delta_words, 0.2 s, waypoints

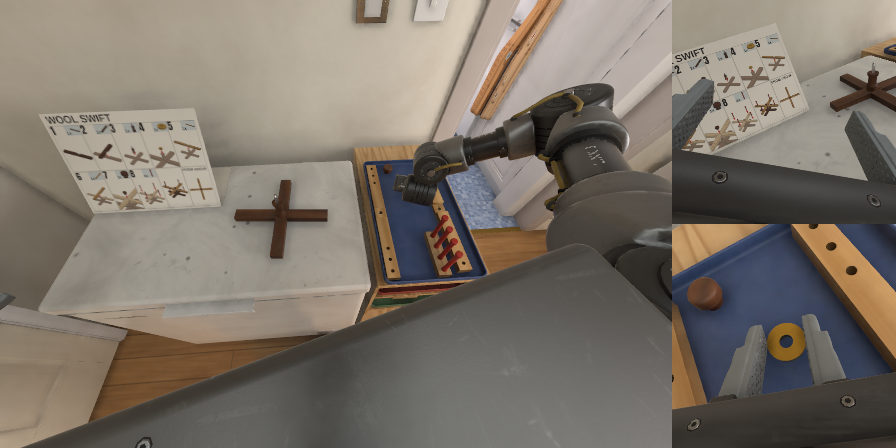R 251 587 552, 19 64 74, 97 0 -24, 31. L -570 342 117, 35 8 93, 84 41 -35, 110. Base. Head -19 57. Camera 1486, 0 84 55, 100 0 0

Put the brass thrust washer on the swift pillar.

R left 50 up 17 near 12 ccw 6 close 31 L right 0 B500500500
